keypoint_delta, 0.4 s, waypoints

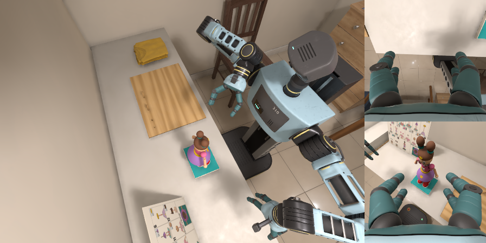R 149 608 375, -43 63 -65, -83 0 55, 80, tips 19 -48 132, 19 48 131, -19 48 132, -19 -48 131. L 284 735 -8, 0 100 0, -39 0 92, 112, tips 19 66 131, 19 -66 131, -19 -66 131, -19 66 131. Base. Camera 945, -2 89 46, 100 2 0

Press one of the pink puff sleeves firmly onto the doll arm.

R470511499505499497497499502t500500500i500500500m500500500r500500500 L500500500500500500500500500 B500500500
